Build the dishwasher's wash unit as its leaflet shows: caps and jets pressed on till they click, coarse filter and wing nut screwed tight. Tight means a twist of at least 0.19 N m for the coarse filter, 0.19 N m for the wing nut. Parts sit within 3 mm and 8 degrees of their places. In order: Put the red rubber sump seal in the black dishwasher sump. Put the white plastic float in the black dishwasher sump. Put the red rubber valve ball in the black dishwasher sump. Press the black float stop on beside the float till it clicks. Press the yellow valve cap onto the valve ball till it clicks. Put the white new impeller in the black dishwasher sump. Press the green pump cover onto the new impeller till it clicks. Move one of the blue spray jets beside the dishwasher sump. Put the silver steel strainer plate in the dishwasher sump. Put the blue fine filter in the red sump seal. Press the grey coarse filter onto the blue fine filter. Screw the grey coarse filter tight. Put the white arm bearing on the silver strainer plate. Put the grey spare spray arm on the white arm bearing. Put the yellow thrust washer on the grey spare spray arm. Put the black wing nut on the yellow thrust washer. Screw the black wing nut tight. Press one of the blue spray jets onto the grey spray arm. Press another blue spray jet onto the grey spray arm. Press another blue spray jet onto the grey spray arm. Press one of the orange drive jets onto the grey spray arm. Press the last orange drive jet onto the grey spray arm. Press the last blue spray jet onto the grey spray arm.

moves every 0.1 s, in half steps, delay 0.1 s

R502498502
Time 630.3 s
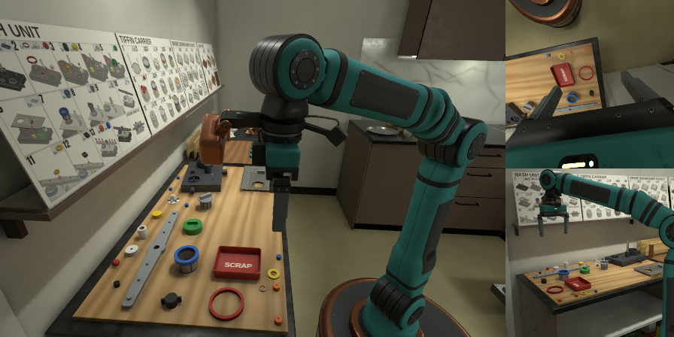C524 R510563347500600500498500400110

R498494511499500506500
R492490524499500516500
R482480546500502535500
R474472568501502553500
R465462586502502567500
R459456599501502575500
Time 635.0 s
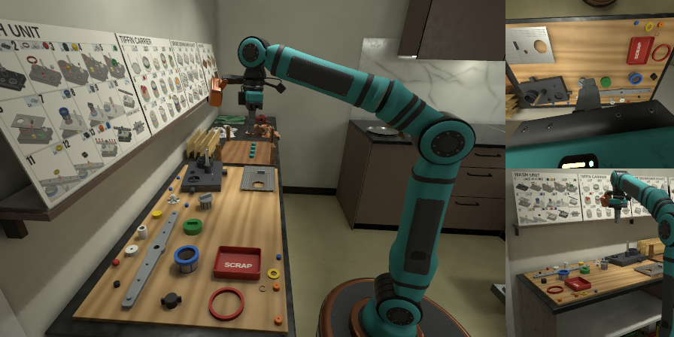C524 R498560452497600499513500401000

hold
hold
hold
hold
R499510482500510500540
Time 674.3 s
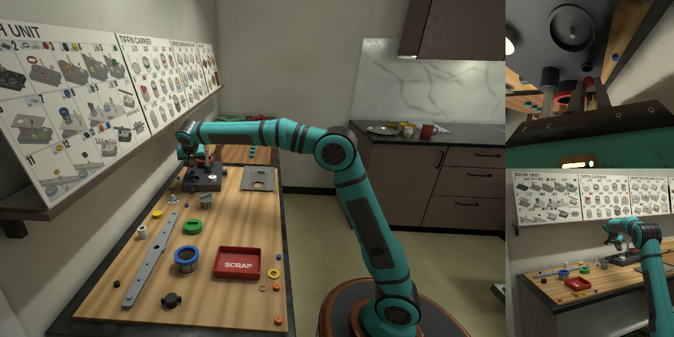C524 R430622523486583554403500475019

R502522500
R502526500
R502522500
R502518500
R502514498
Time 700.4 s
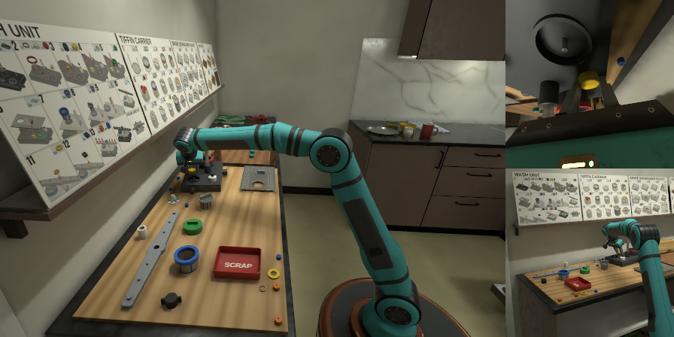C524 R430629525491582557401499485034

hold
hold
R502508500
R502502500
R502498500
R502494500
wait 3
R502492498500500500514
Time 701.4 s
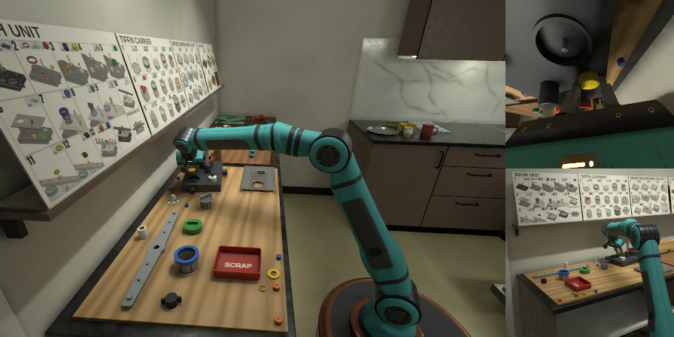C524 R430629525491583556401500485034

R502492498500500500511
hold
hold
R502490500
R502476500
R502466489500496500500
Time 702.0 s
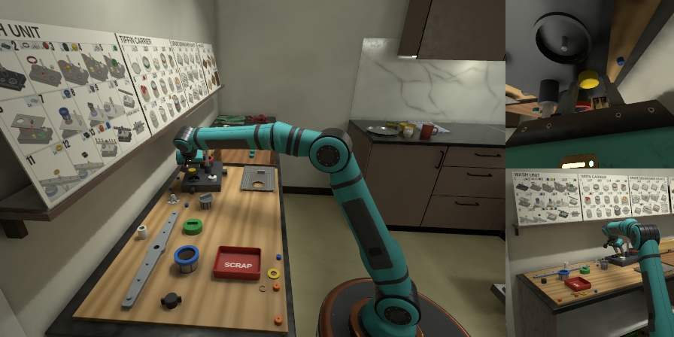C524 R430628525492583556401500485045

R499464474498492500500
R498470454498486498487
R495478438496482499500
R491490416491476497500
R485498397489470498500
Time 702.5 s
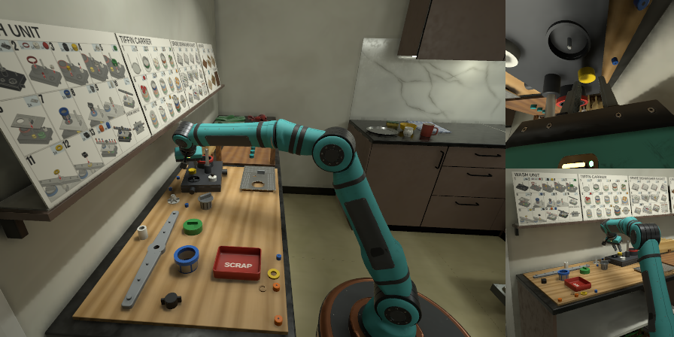C524 R430623519489583554402500479032

R482504377487466496500
R478508366485464495500
R477512360485462495500
R477514360484462493500
R478512370486466492500
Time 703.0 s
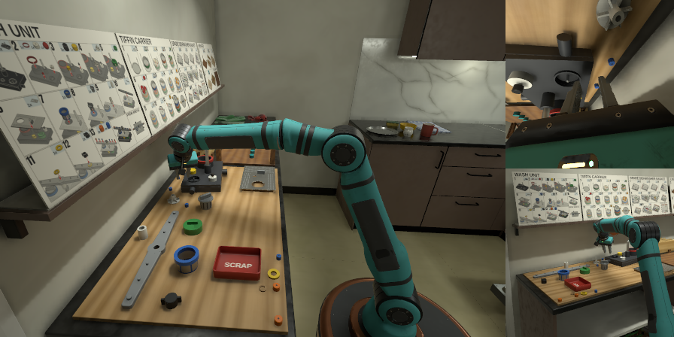C524 R426624499481588544408500460032

R484512389487470494500
R487514417491478496500
R493512448493486497500
R497510472
R499508486
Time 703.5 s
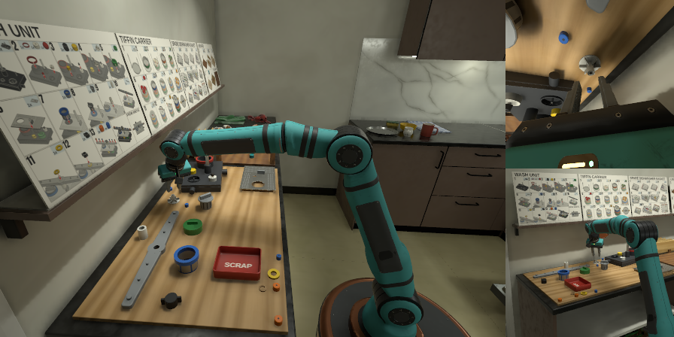C524 R422627475477592532419500441032

hold
hold
hold
hold
R501508504
R498518511
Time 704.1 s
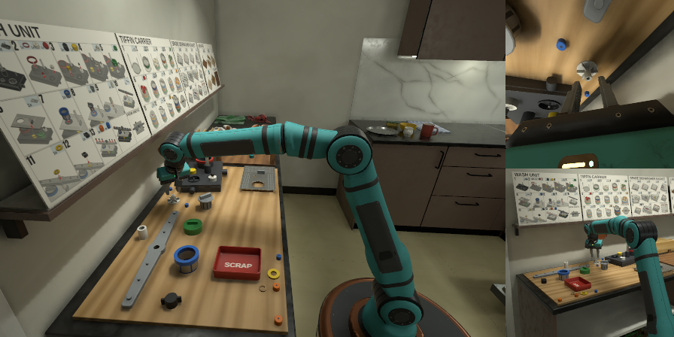C524 R421629474477592531420500440032

R496526513
R494530513
R496526509
R495518507
R498510502
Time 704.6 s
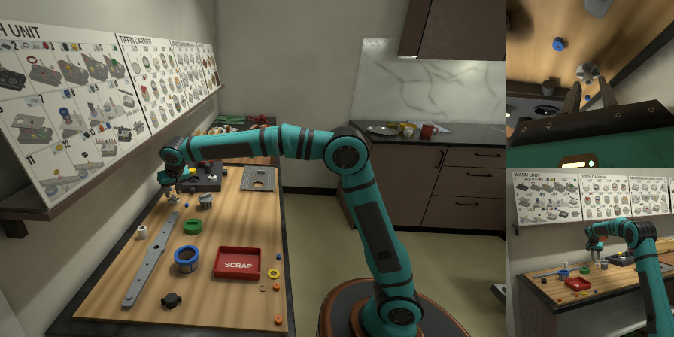C524 R420634476477592531420500440032

R500504500
hold
hold
R502498500500498500476
hold
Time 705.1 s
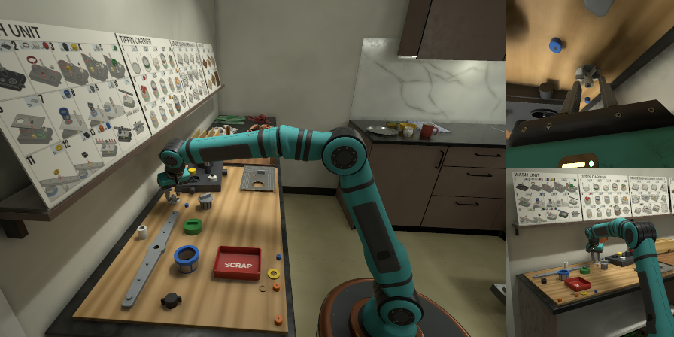C524 R420636477477592531420500440032

hold
R502496498
R502494498
R502482500
R504468501
R512452510
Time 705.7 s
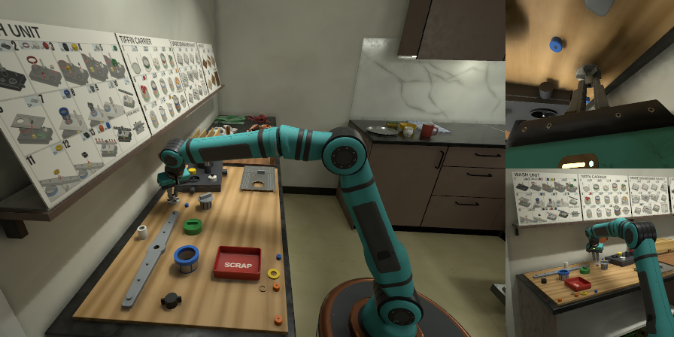C524 R420635477476592531421500439014

R518444521
R524446530
R524454532500502500500
R518472523
hold
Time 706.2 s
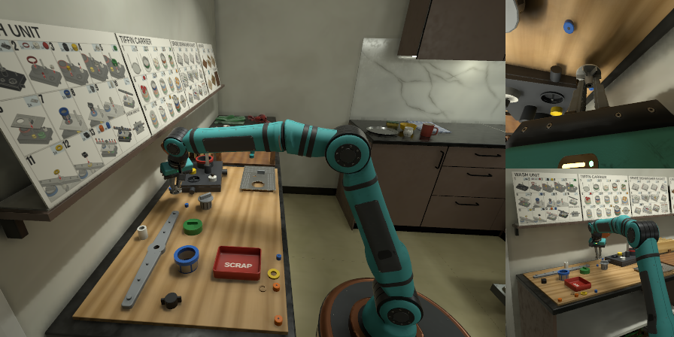C524 R422627480476592531421500439014

hold
R504496499
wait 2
R502496498
R502494500
R509486506
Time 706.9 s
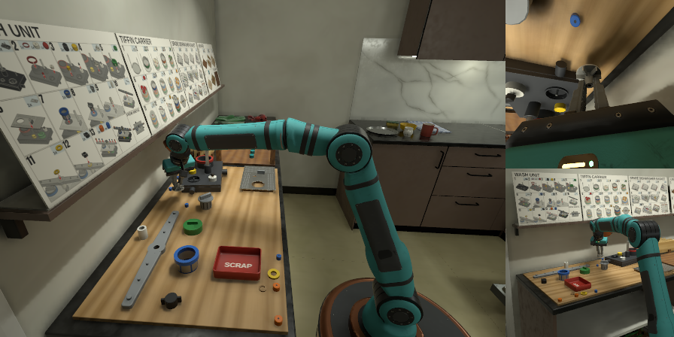C524 R424625483477592531420500440014

R519478517
R531470539
R540466562
R543468582
R543474590
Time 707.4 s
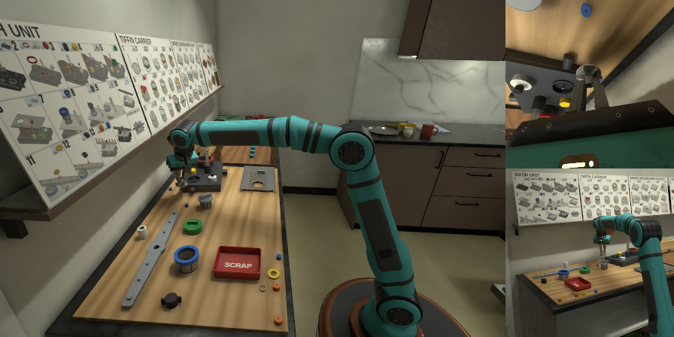C524 R428621488477592531420500440014

R538480587
R529486572
R521494549
R514500530
R507504515
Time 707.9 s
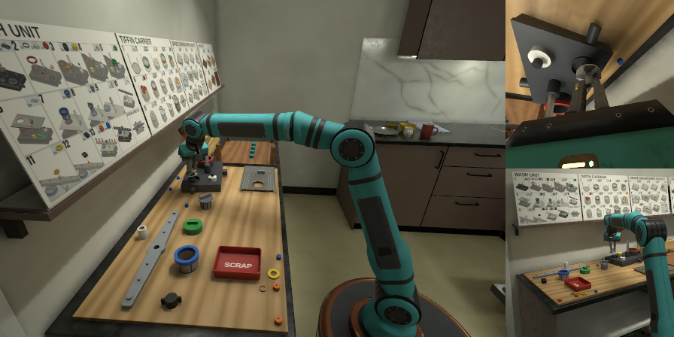C524 R435618504477592531420500440014

hold
R502500502
hold
hold
hold
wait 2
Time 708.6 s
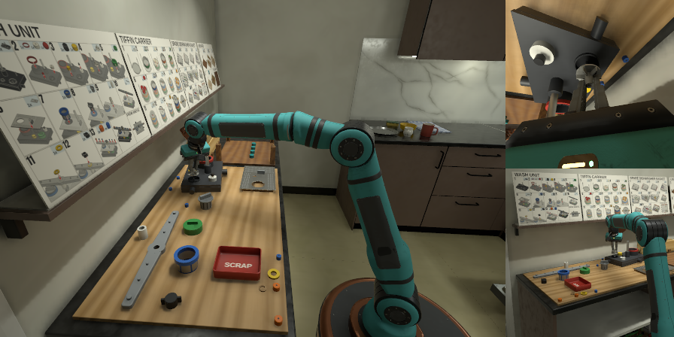C524 R435619506477592531420500440014

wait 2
R504512497
R504526497502498502500
R504530499
R502526500
R502524498
R502524498
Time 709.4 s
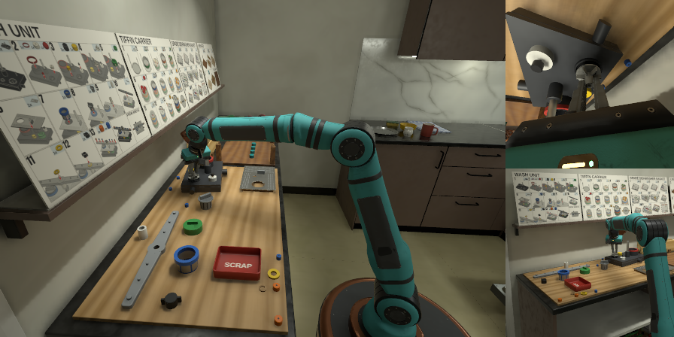C524 R436623506476592531421500439014

R502524498
R502520498
R502512498
hold
hold
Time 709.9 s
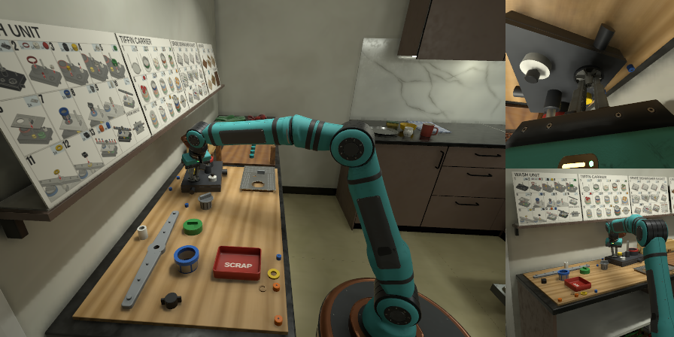C524 R436628506476592532421500439014

hold
R502498498500500500515
R502498498500500500512
hold
hold
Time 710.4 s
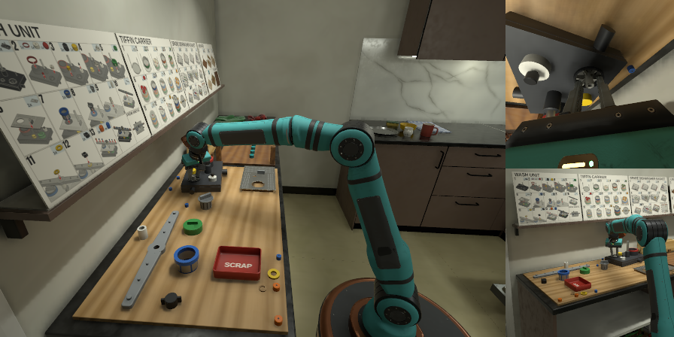C524 R435628506476592532421500439026

R504494497
R504480497
R503466495
R505458481498502500500
R510460464498504498540
R516472440495506497540
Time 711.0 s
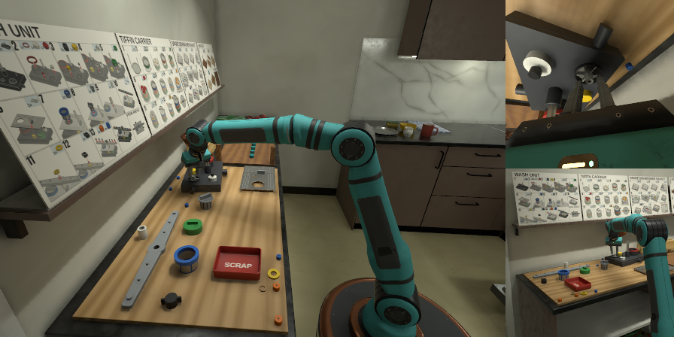C524 R436626506476592531421500439026

R520482419495506497540
R524490396493508495528
R527492379493508495500
R531496368491510494500
R532496364491510494500
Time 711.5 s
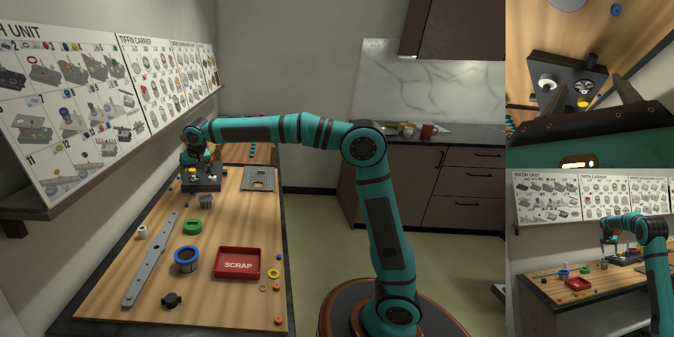C524 R439621489480594529418500443081

R532498362491510494500
R532500362491510494500
R532504360491510494500
R532508362491510494500
R530514362489510494500
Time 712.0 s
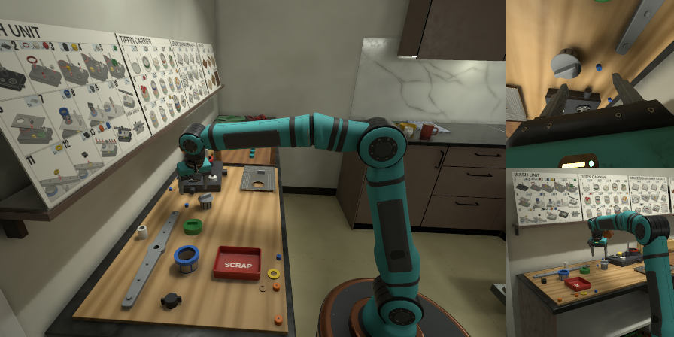C524 R445622462485596525414500449081

R529518369489510496500
R524520386491510496500
R522518407493508495500
R515516436
R510514464496502499500
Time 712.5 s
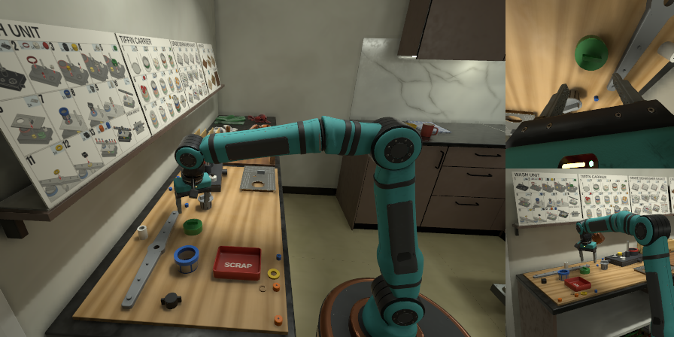C524 R450625437490597520410500456081

R505510483
R503506493
hold
hold
hold
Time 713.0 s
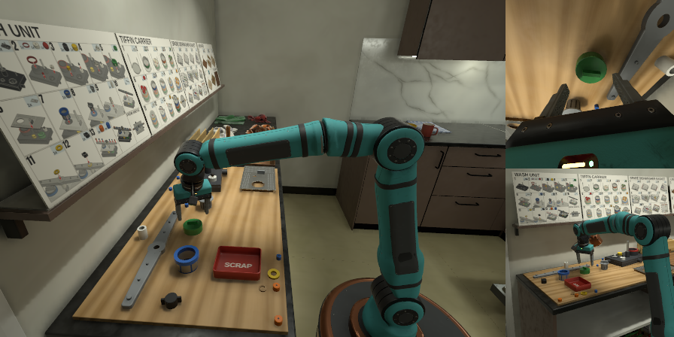C524 R451628432491598518410500456081

hold
hold
hold
R502498502
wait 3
R497514496
R493530495
R493544495
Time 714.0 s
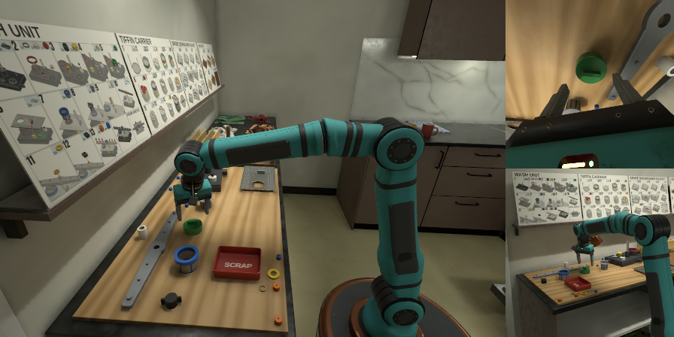C524 R451628432491598518410500456081

R497548496
R500538498
R502528498
R502516500
R502508500
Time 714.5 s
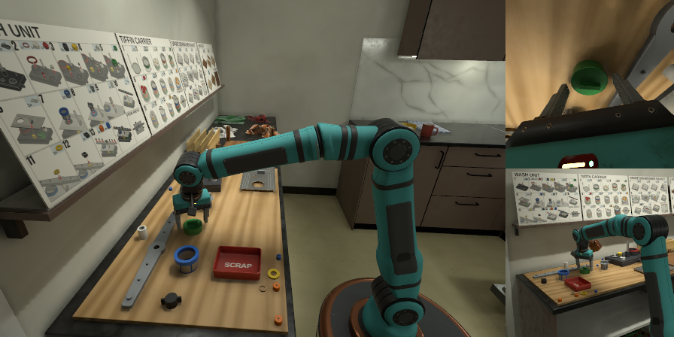C524 R450637432491598518410500456081

hold
hold
R502498500500502500474
hold
hold
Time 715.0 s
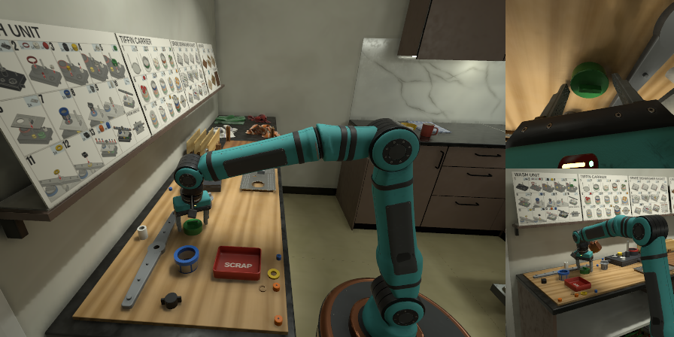C524 R450638432491598518410500456069

hold
R502490500
R502480500
R502462500
R502446500
R502438500
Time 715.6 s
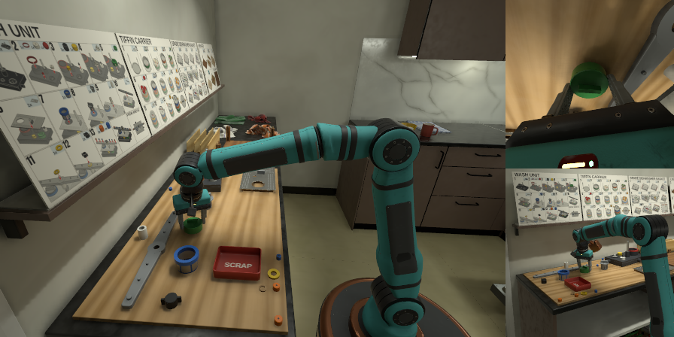C524 R450636432491598518410500457063

R502440500
R502454500
hold
hold
hold
